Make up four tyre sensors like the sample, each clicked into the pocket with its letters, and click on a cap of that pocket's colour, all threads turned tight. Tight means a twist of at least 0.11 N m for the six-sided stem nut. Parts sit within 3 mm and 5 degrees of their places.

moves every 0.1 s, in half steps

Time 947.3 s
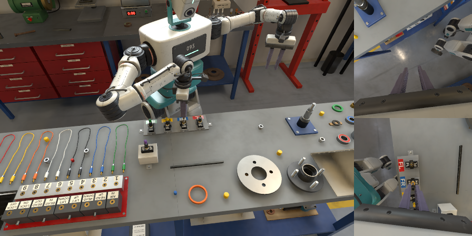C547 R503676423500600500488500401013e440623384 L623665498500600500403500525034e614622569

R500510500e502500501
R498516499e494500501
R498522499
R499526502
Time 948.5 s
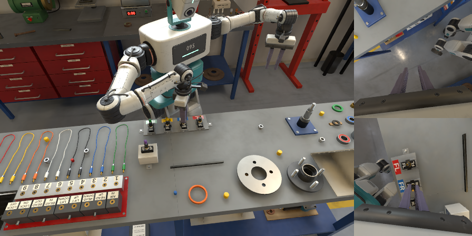C547 R503685423500600500466500406013e438627384 L623665498500600500403500525034e614622569

R500504500500606500500
R500504500500606500500e500492500
R500504500500608500500
R500504500500608500500
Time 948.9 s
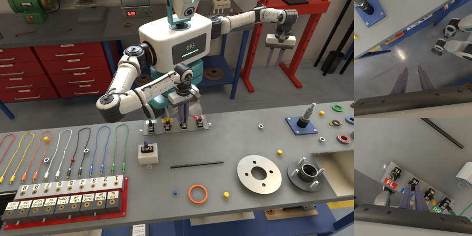C547 R503685423500600500409500460013e438626384 L623665498500600500403500525034e614622569

R500504500500608500500
R500504500500608500500
R500504500500606500500
R500504500500606500500e498492499
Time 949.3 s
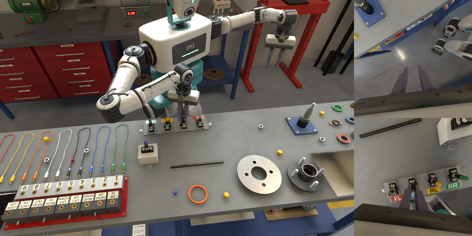C547 R503685423500600500407500537013e439626384 L623665498500600500403500525034e614622569

R500504500500608500500
R500504500500608500500
R500504500500608500500
R500504500501608498500
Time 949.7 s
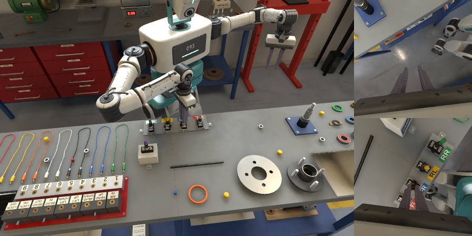C547 R502685423500600499454501589013e439625384 L623665498500600500403500525034e614622569

R500504500501606498500
R500504500500606500500
R500504500500608500500e498494499
R500504500500608500500
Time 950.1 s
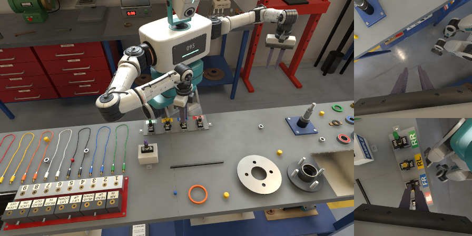C547 R502685423500600500542500591013e438625384 L623665498500600500403500525034e614622569

R500504500500608500500
R500504500500608500500
R500504500501608498500
R500504500501606498500e497496500
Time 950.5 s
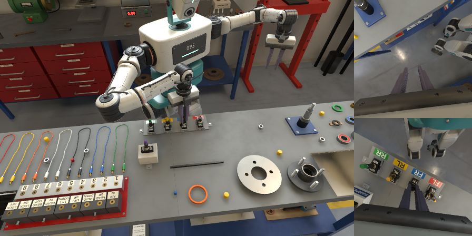C547 R502685423500600500594500533013e438625384 L623665498500600500403500525034e614622569

R500504500500606500500
R500504500500608500500
R500504500500608500500e497496500
R500504500500600500500
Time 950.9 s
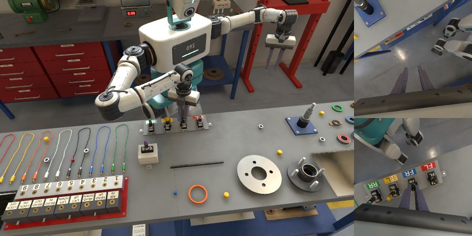C547 R503686423500600500590500456013e438623384 L623665498500600500403500525034e614622569

R500504500500562500500
R500504500500522500500
hold
R500504500500502500500
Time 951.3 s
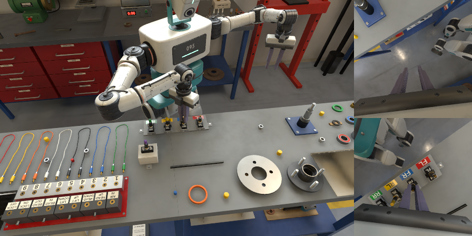C547 R503686423500600500580500440013e438623384 L623665498500600500403500525034e614622569

hold
R500504500500500500510
R500502500
R500500500500494500500
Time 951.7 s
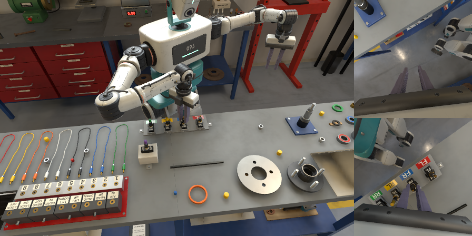C547 R503686423500600500580500440023e438623384 L623665498500600500403500525034e614622569

R500500500500456500500
R500500500500416500500
R501500498500398500500
R501500498500394500500e500498500
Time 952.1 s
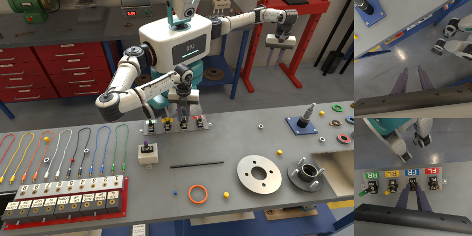C547 R503686423500600500599500488023e438624384 L623665498500600500403500525034e614622569

R500500500500394500500
R500500500500394500500
R500500500500394500500
R500500500500394500500
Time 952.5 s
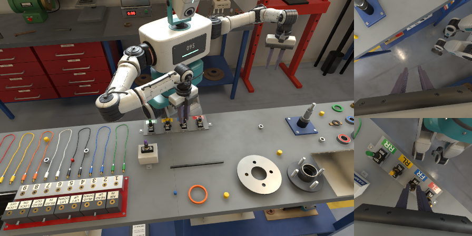C547 R503686423500600500577500564023e438625384 L623665498500600500403500525034e614622569

R498500499500394500500
R498500499500394500500e500498500
R500500500500394500500
R500500500500394500500
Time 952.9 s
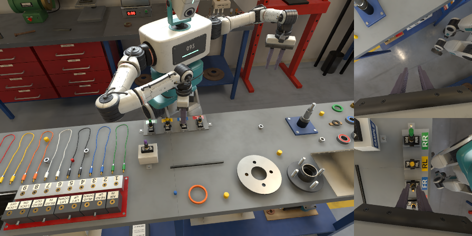C547 R503686423500600500497500600023e438625384 L623665498500600500403500525034e614622569

R500500500500394500500
R500500500498394499500
R500500500498394499500e500498500
R500500500500396500500
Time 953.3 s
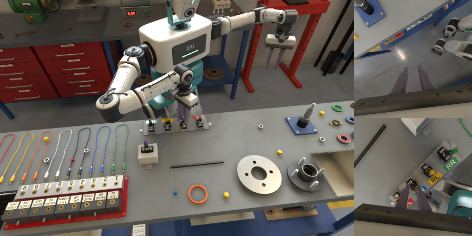C547 R502686423500600500433500574023e438626384 L623665498500600500403500525034e614622569

R500500500500396500500
R500500500500394500500
R500500500500394500500e504500501
R500500500500394500500
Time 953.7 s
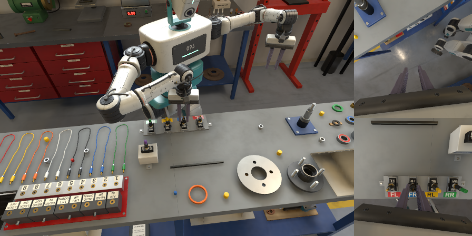C547 R502686423500600500400500494023e438627384 L623665498500600500403500525034e614622569

R500500500500394500500
R500500500500394500500
R500500500500394500500e498500499
R500500500500394500500
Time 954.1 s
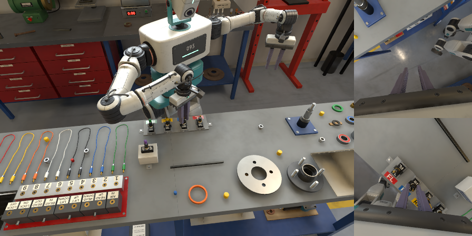C547 R502686423500600500428500430023e439627384 L623665498500600500403500525034e614622569

R500500500500394500500
R500500500501402498500
R500500500501440498500
R500500500500478500500
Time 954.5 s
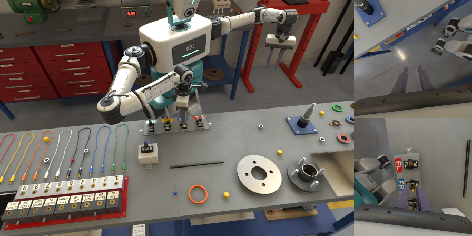C547 R502686423500600500486500401023e438628384 L623665498500600500403500525034e614622569

hold
R500500500500500500477
R500500500
hold
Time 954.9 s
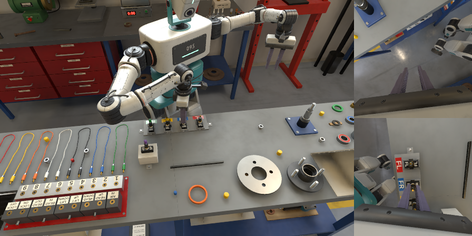C547 R502686423500600500488500401014e439628384 L623665498500600500403500525034e614622569

hold
R500500500500508500500
R500500500500546500500e500494500
R500500500500586500500
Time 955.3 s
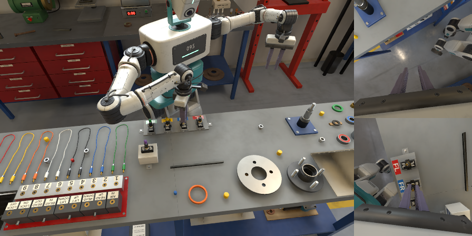C547 R502686423500600500465500406013e439628384 L623665498500600500403500525034e614622569

R501500498500602500500
R501500498500606500500
R501500498500606500500e502492501
R501500498498606499500
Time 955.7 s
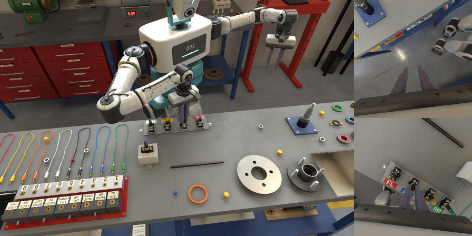C547 R502686423500600500408500460013e439627384 L623665498500600500403500525034e614622569

R501500498498606499500
R501500498500606500500
R501500498500606500500
R500500500500606500500e502492501
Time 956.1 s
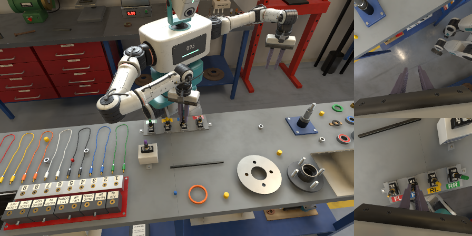C547 R503686423500600500408500539013e438627384 L623665498500600500403500525034e614622569

R500500500500606500500
R498500499500606500500
R498500499499606502500
R500500500499606502500
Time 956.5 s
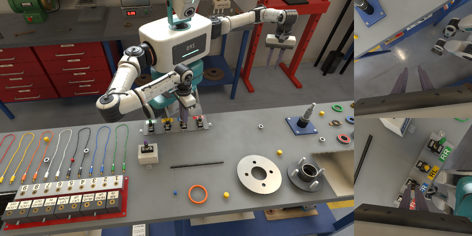C547 R503686423500600500464500593013e438626384 L623665498500600500403500525034e614622569

R498500499500606500500
R498500499500606500500e496490499
R500500500499606502500
R500500500499606502500
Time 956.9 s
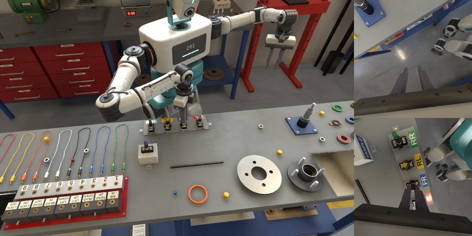C547 R503686423500600500542500591013e438625384 L623665498500600500403500525034e614622569

R498500499500606500500
R500500500500606500500
R500500500500606500500
R500500500500606500500e497492500
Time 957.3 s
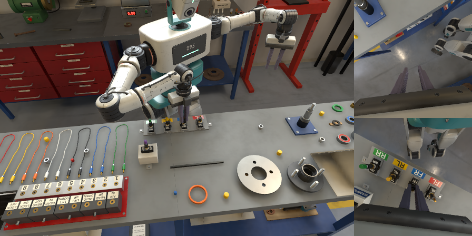C547 R503686423500600500595500532013e438625384 L623665498500600500403500525034e614622569

R500500500500606500500
R500500500500606500500
R500500500500606500500
R500500500500598500500
